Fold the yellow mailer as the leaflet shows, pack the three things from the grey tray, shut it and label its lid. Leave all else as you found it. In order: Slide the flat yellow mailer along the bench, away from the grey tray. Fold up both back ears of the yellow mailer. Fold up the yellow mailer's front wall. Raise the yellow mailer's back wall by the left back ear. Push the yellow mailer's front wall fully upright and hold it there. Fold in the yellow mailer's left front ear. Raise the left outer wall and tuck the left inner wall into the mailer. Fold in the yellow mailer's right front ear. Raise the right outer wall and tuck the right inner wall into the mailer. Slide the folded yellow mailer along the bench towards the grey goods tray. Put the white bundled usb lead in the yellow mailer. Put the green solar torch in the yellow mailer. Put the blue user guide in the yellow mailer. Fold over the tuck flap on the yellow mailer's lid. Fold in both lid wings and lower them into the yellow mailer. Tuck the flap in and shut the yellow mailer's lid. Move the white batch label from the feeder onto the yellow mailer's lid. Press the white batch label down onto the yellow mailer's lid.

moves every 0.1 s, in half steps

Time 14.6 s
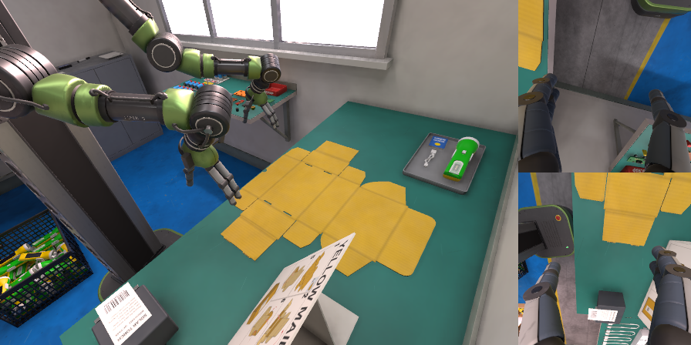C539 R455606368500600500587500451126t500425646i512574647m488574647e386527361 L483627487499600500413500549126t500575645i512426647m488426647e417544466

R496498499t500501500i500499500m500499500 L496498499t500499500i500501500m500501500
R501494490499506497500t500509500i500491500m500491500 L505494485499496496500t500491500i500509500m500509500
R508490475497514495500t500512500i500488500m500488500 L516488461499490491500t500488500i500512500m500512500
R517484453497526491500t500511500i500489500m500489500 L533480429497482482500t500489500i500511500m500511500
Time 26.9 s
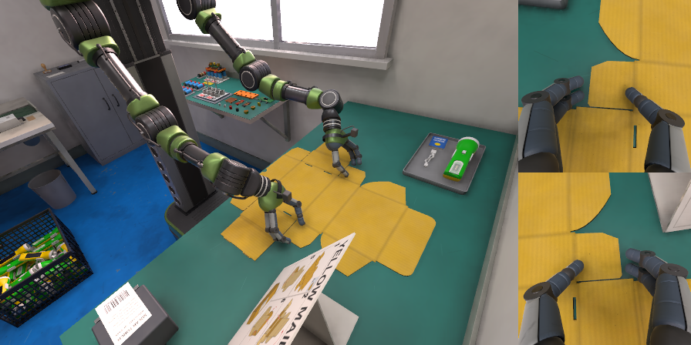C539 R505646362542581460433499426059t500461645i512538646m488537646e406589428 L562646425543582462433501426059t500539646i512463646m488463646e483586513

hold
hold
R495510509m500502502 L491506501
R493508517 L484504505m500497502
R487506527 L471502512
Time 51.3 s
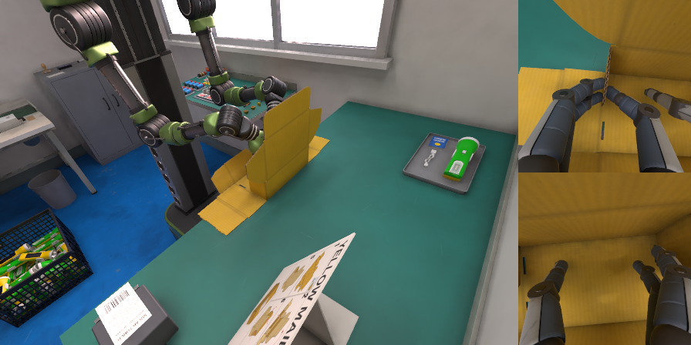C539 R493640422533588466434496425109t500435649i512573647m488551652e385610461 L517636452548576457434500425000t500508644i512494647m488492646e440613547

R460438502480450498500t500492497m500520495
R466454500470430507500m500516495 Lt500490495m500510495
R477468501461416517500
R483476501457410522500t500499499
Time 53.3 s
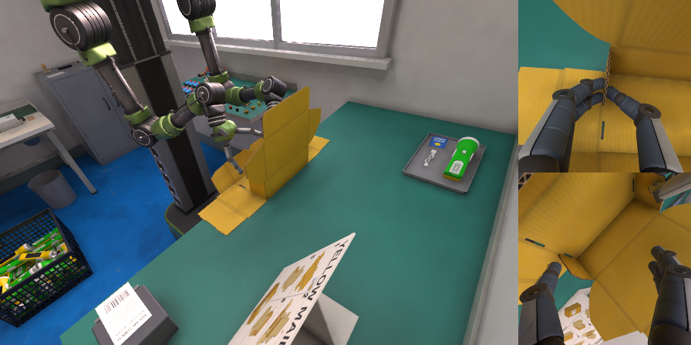C539 R478622425572565474569439539126t500427645i512573647m488572647e375612467 L517636452548576457434500425000t500508644i512494647m488493646e440613547

R477500514459422556500
R476500516466418554500
R477500514466416548500
R477500514465412539500
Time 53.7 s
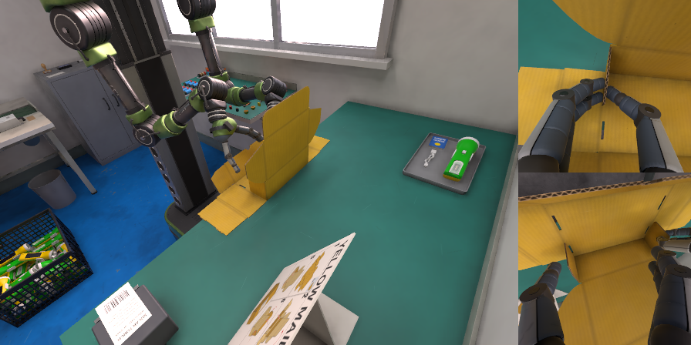C539 R474622427557581488553476581126t500427645i512573647m488572647e377612467 L517636452548576457434500425000t500508644i512494647m488493646e440613547

R477502512462408528500 Lt500490496i500512494
R476502511462404522500
R476502511462404515500
R477502514463404511500
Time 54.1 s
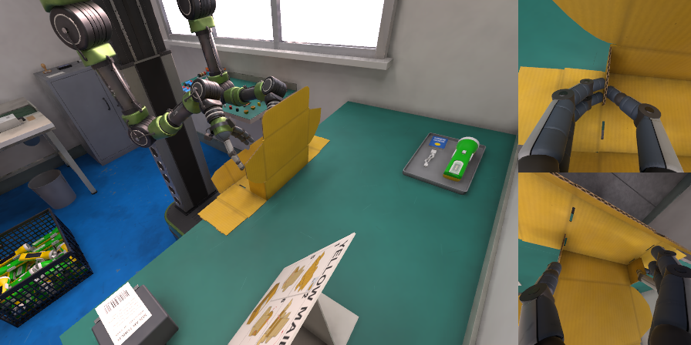C539 R470623429548588497507499600126t500427645i512573647m488572647e370613468 L517636452548576457434500425000t500508644i512494646m488493646e440613547

R479502512467414506500
R482500509474428504500
R487500507483452501500
hold
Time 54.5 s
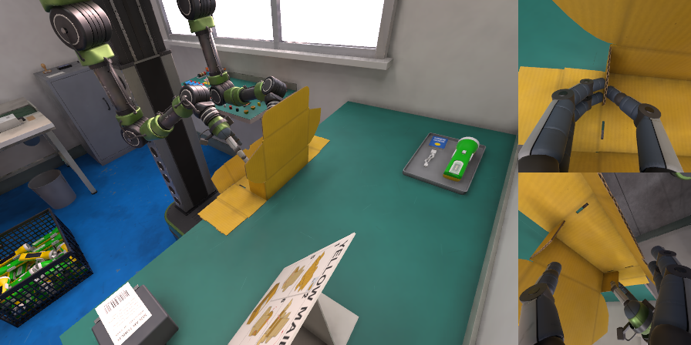C539 R467623431545589503465514593126t500427645i512573647m488572647e363614470 L517636452548576457434500425000t500508645i512494646m488493646e440613547

R497500501
R499500502498498499500
hold
hold
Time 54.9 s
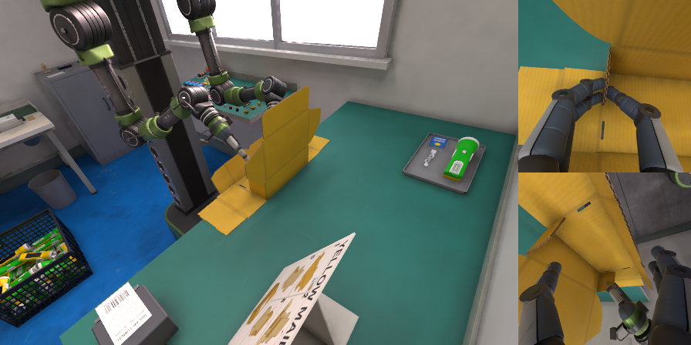C539 R467623431545589503461516591126t500427645i512573647m488572647e362614470 L517636452548576457434500425000t500508645i512494646m488493646e440613547

hold
R500508500498500499500
R502516501494500498500
R506522495494504498500
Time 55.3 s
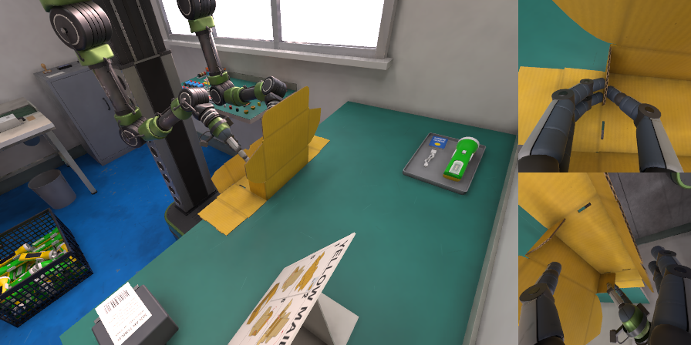C539 R467625431545589502462518591126t500427645i512573647m488572647e361614471 L517636452548576457434500425000t500508645i512494646m488493646e440613547

R512520489496506499500
R517510478504512501500
R522498469510516501500
R527494462516520503500
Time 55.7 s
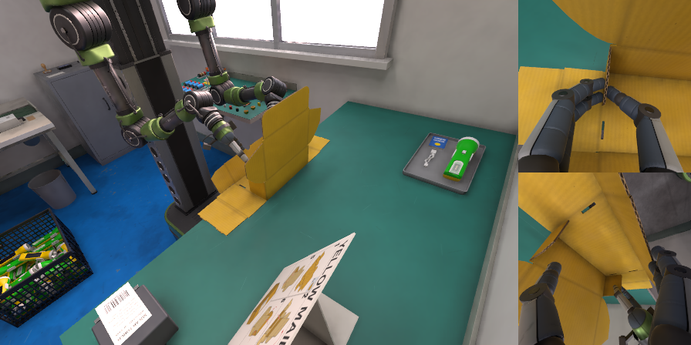C539 R470626428545589501467516593126t500427645i512573647m488572647e363614470 L517636452548576457434500425000t500508645i512494646m488493646e440613547

R527496460518520503500
R524504464522520505500
R520510469523518505500
R514516477520514504500
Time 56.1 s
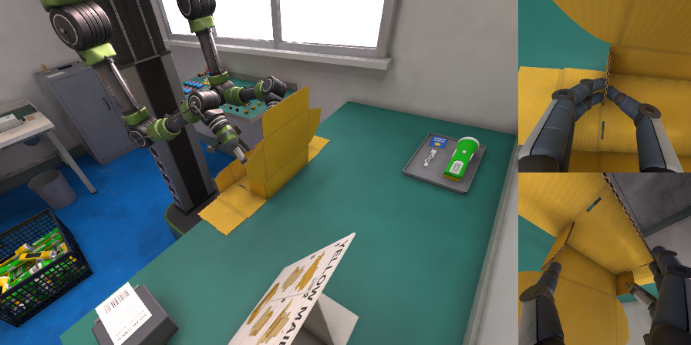C539 R474627422543590507477503597126t500427645i512574646m488573646e372613466 L517636452548576457434500425000t500508645i512494646m488493646e440613547

R506520487514508502500i500498500
R502522494508504500500
R498522499506502502500
R500522500t500501501i500497501
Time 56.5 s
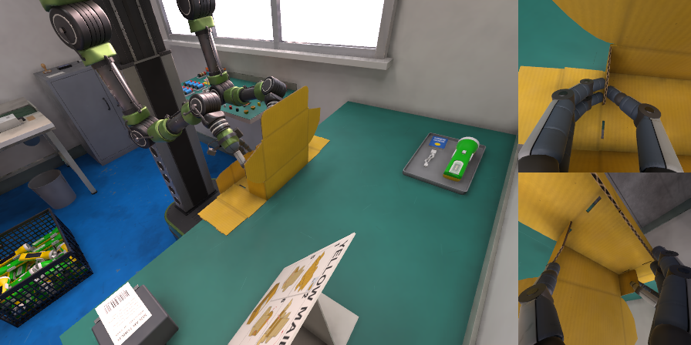C539 R475628421544589509480500598126t500425644i512574646m488574646e374612465 L517636452548576457434500425000t500508645i512494646m488493646e440613546

hold
Rt500503502m500497502
Ri500497502m500496502
Rt500506503i500496502m500495502
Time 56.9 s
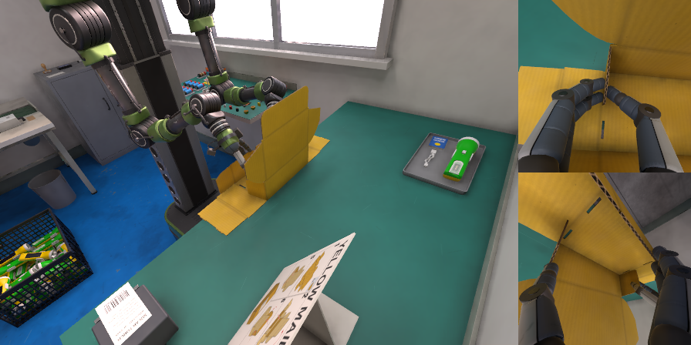C539 R474628421544590509481500598126t500423644i512574646m488575646e374612465 L517636452548576457434500425000t500508645i512494646m488493646e440613546

Rm500494502
Rt500507503 Lt500495499i500506498m500505498
R504520501t500507503m500493503 Lt500499500i500501500m500501500
Rt500508503 Lt500501500i500498500m500498500
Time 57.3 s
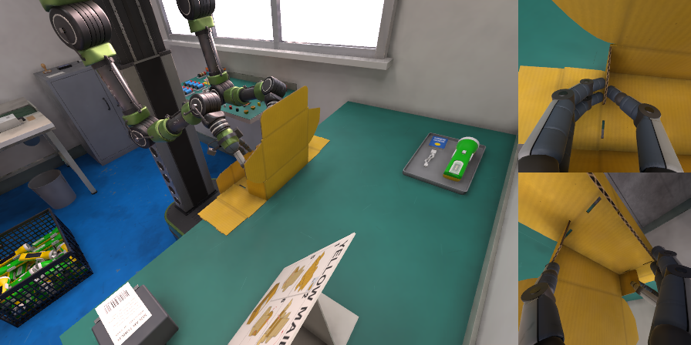C539 R475628421544589508481500598126t500424645i512573647m488574646e374612465 L517636452548576457434500425000t500509645i512493647m488492646e440613546

Ri500496502 L501506498500500500500t500503500i500497500m500497500
Rm500493502 Lt500504499i500496499m500496499
Rt500507502 L501502498t500509500i500490500m500492500
Ri500497501m500493502 Lt500516500i500483500m500484500
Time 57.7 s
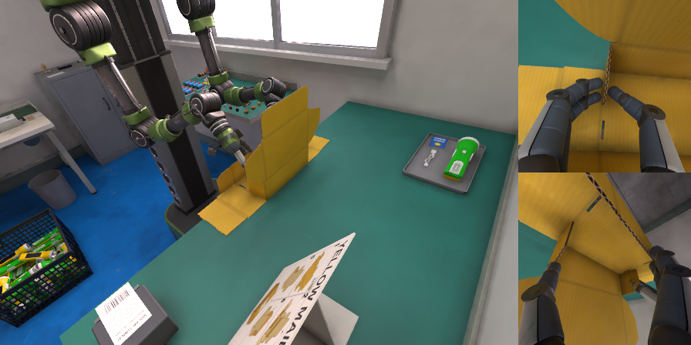C539 R475628421544589508481500598126t500426646i512572647m488573646e374612465 L516637452548576457434500425008t500514645i512489646m488488646e440613547

Lt500523501i500478501m500477501
Ri500498500 Lt500521500i500478500m500478500
Lm500485500
hold
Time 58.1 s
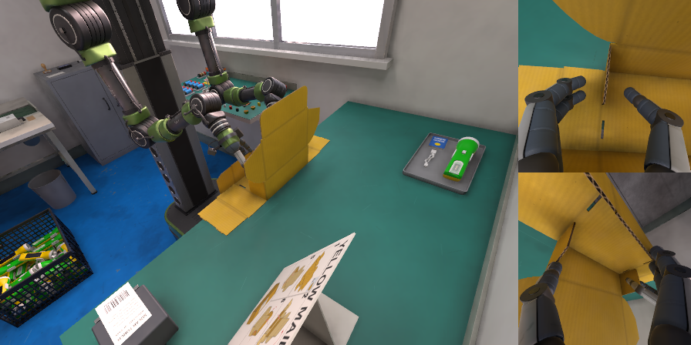C539 R475628421544589508481500598126t500428646i512571647m488573646e374612465 L516637452548576457434500425057t500538645i512464647m488464646e440613547

Rt500504502i500499500 Lt500502500
hold
hold
Rt500504502
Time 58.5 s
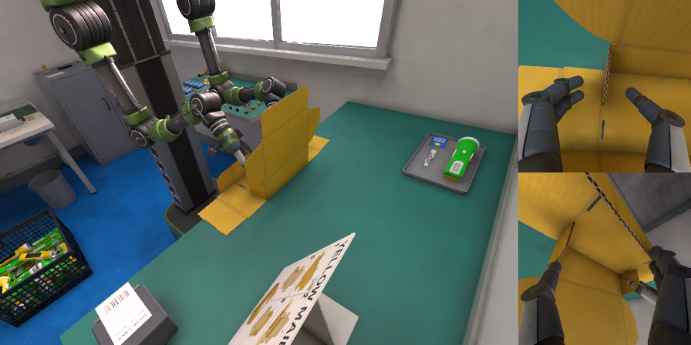C539 R475628421544589508481500598126t500427646i512571647m488573646e374612465 L516637452548576457434500425060t500539645i512462647m488463646e440613547

R502522501i500499500
R504522501i500499500
R504522499i500501500
L498484506
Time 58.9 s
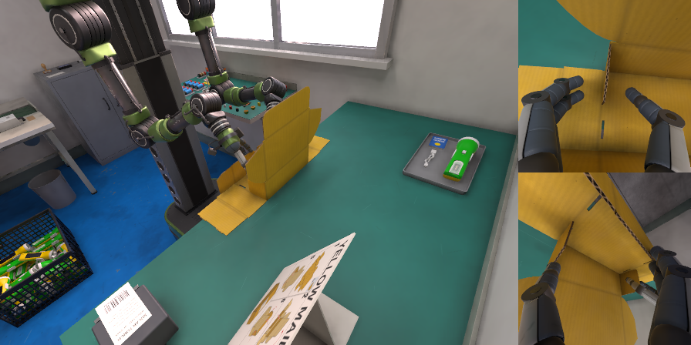C539 R475628421544589508481501598126t500426645i512572647m488572647e375612465 L516637452548576457434500425060t500539645i512462647m488463646e440613547

R504522501t500506502m500494502 L494456519
L490432539501502503500
L489424555501502504500
L491436577500506513500
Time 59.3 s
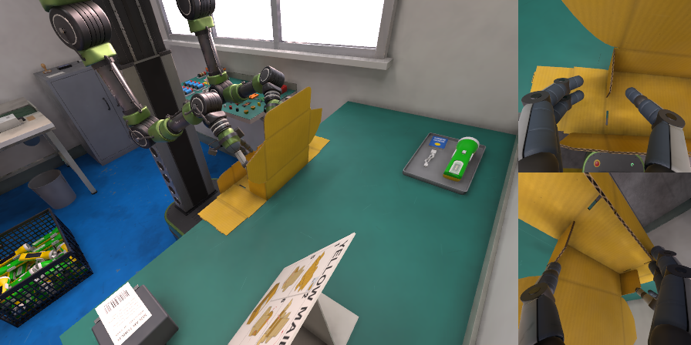C539 R476628421544589508481501598126t500426645i512572647m488572647e375612464 L515627458547577457433499426060t500539645i512462647m488463646e439613548

L492456598502508520500
L494480613502512528500
L492502619503512530500
Rt500506503 L490530612503512530500
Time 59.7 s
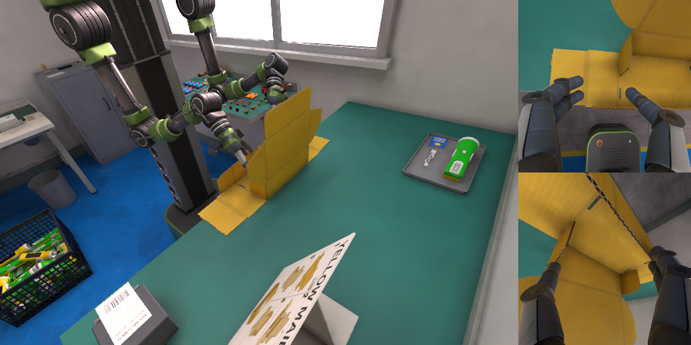C539 R476628421544589508480501598126t500426645i512572647m488572647e375612464 L513623476533583455430490430060t500539645i512462647m488463646e438614551

Rm500495502 L485556594502510526500
L484578570504508522500
L488588544502508520500
L504578514503506518500
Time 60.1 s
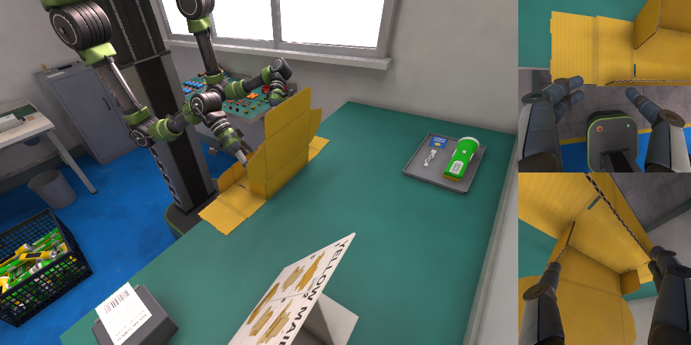C539 R476628421544589508480501598126t500426646i512572647m488572647e375612464 L510635487521586454428482433060t500539645i512462647m488463646e434614553

Rt500507502m500496502 L529552480501506517500
L545526449502504515500
L546510426504502514500
L531504415507500511500
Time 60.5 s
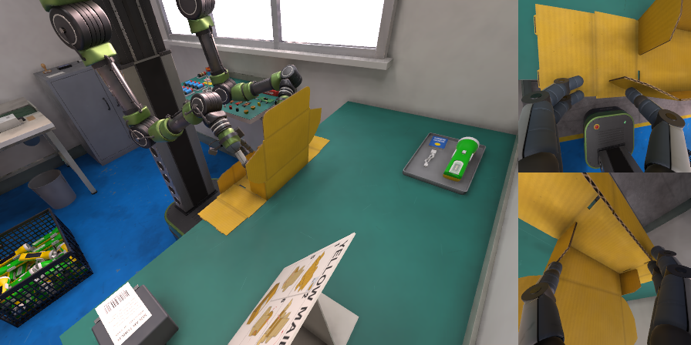C539 R476628421544589508480501598126t500428646i512572647m488571648e375612464 L516640480512588455428476434059t500538645i512462647m488463646e443613550

Rm500497501 L509498411508500509500
Rt500504501 L481494414510498507500
Rm500497500 L457488424513498506500t500502500
Rt500503501m500497500 L436482442517496505500
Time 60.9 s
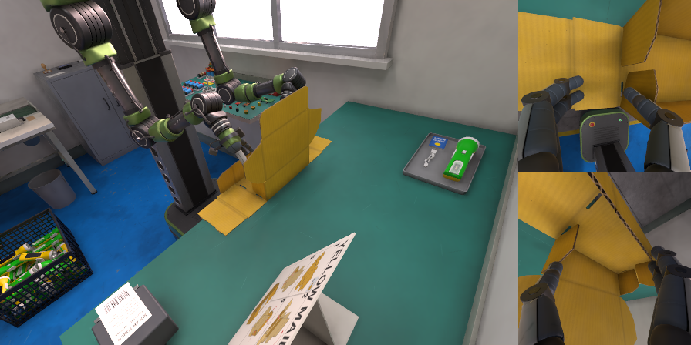C539 R476628421544589508480500598126t500429646i512572647m488572647e375612464 L514639468508591460430477433057t500537645i512462647m488463646e449612544

Rt500502501 L423478463522496505500t500504500
Rm500497501 L438474483
Rt500502501 L475468494506498500500t500503500
L517460507495498490500
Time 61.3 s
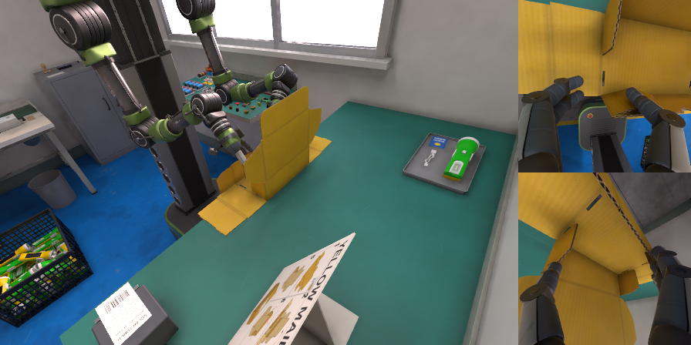C539 R476628421544589508480501598126t500427645i512573646m488574646e375612465 L505634464508594467431482430060t500540645i512462647m488463646e447612543

Rm500495502 L542452526488498479500t500502501
Rt500502501 L549450543484498472500
Rm500494503 L543454551484496470500
L530464543489496476500t500499500
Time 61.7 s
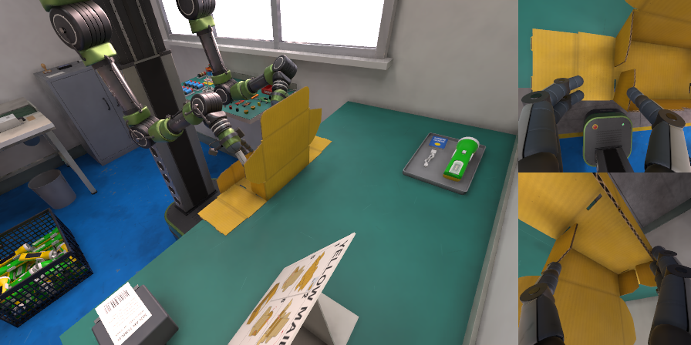C539 R476628421544589508480501598126t500427645i512573646m488574646e375612465 L513627471521589460430486430062t500541646i512462647m488463646e446612546

Rt500502502i500499500 Lt500498499
hold
Rm500494502
hold
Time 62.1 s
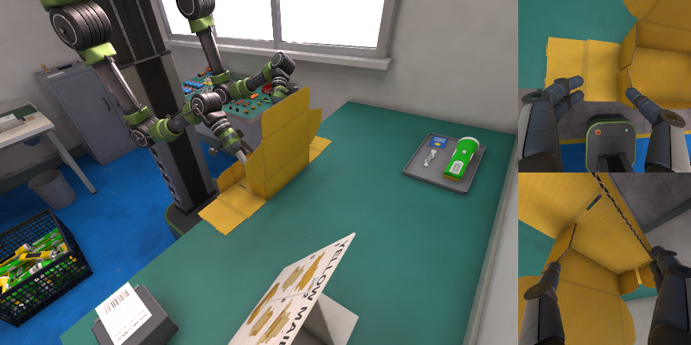C539 R476628421544589508480501598126t500426646i512573646m488573647e375612464 L514625473526587459430488430060t500539645i512462647m488463646e444613547

Rt500504501
Rm500494502
hold
hold
hold
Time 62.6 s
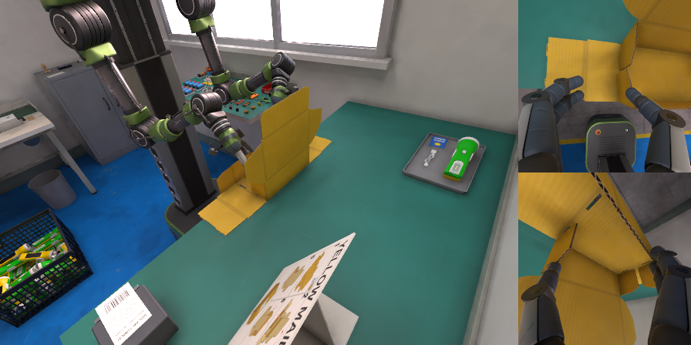C539 R476628421544589509480500598126t500426646i512572646m488573647e375612464 L514625473526587459430488430060t500539645i512462647m488463646e444613547

L500508521495500488500
L501518544491500476500
L501532576482500463500
L502544595478500455500
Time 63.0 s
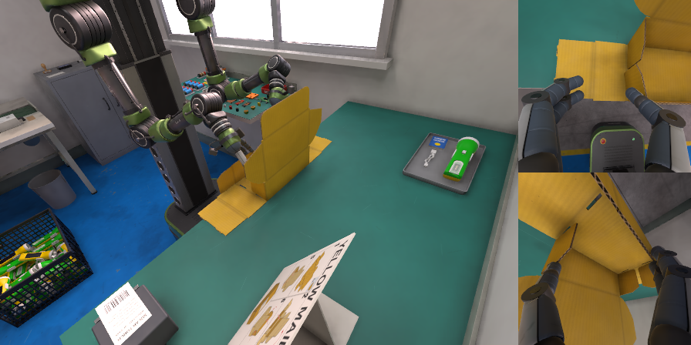C539 R476628421544589509480500598126t500426646i512572646m488573647e375612464 L515628480536581454428493431060t500539645i512462647m488463646e437614552

Rm500494502 L505558604473500452500
L512572602471500453500
L519586594469500459500
L523596581470500463500
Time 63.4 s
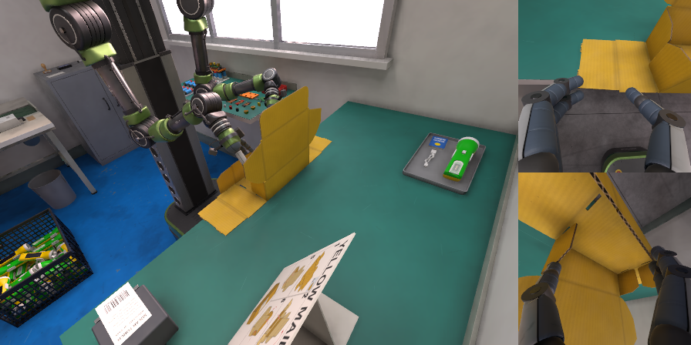C539 R476628421544589509480500598126t500426646i512572646m488572647e375612464 L517639496554561442427499432060t500539645i512462647m488463646e417613558

L525598554477502474500
L525592527485500483500
L530576497
L534556479497500495500
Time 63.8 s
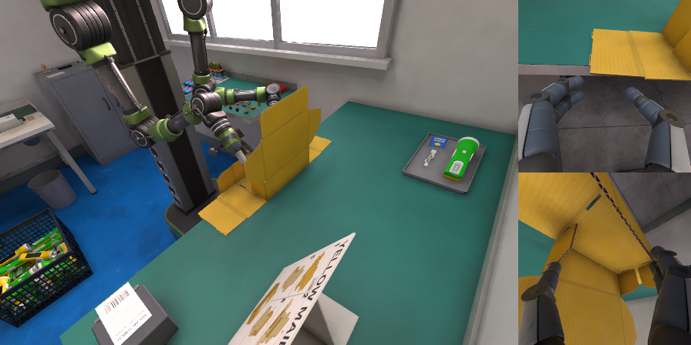C539 R476628421544589509480500598126t500426646i512572646m488573647e375612464 L521652500559550436427499432060t500539645i512462647m488463646e416613556

L538530466499502497500
L539502464498504499500
L531470468496512501500
L522446476491518501500
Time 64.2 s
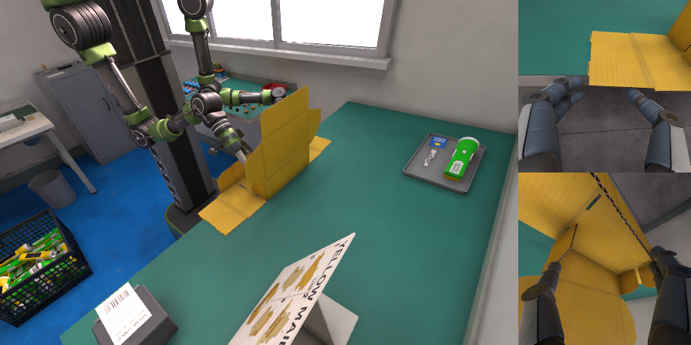C539 R476628421544589509480500598126t500426646i512572646m488572647e375612464 L526653496557549434425498434060t500539645i512462646m488463646e423614555

L515430478486528504500
L510428474484536510500
L501428469484542516500
L495430463485542520500
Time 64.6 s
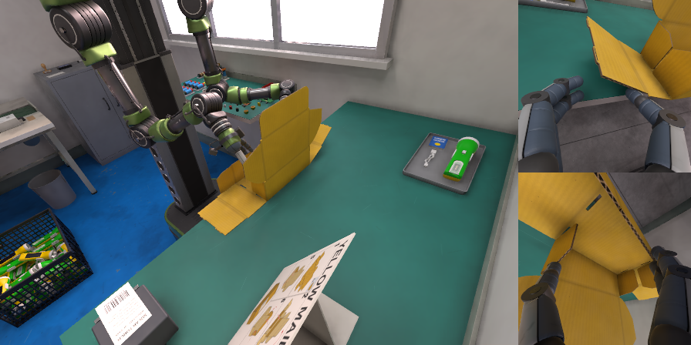C539 R476628421544589509480500598126t500426646i512573646m488573646e375612464 L528641491541545421414490450060t500539645i512462647m488463646e433614554

L485434453490540526500
L475436446493534529500t500500501
L467444439497528530500
Ri500499501m500492503 L457450436501522530500t500500501
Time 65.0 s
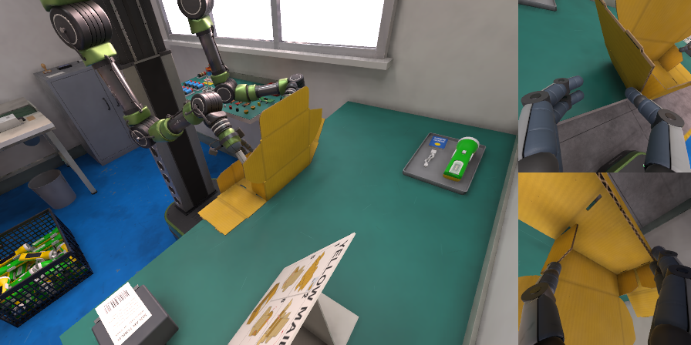C539 R476628421544589508480500598126t500426646i512573646m488574646e375612464 L523631483519546413409474467059t500539646i512462647m488463646e444613552

L452460433504516528500
Rt500503501 L448468433507512530500
L450478438509508526500t500501500
L457484449510506522500
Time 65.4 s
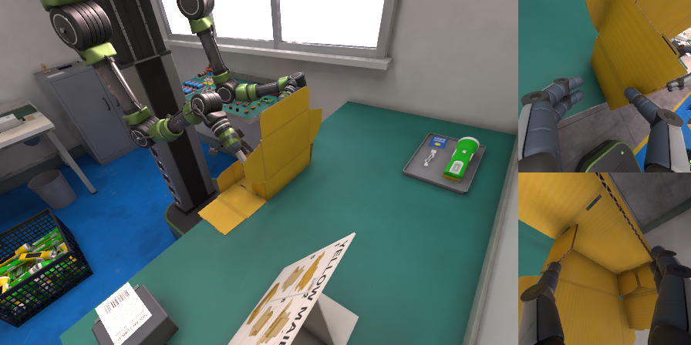C539 R476628421544589509480500598126t500426645i512573647m488573647e375612464 L515626473505551414412462471059t500538646i512462647m488463646e446613550

Rm500492503 L471492466508504515500
Rm500491502 L485496481t500502499
hold
L497500495
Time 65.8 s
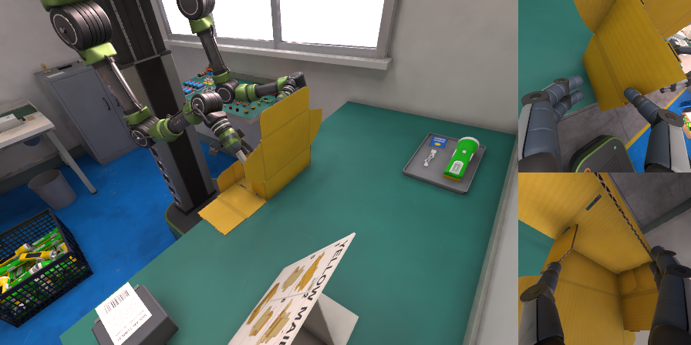C539 R476628421544589509480500598126t500426645i512573647m488573646e375612464 L513626470502554416414458472058t500537645i512462647m488463646e446613549

Lt500504500
hold
Rm500492503 L506502506501500503500
L523506522505498506500t500505501
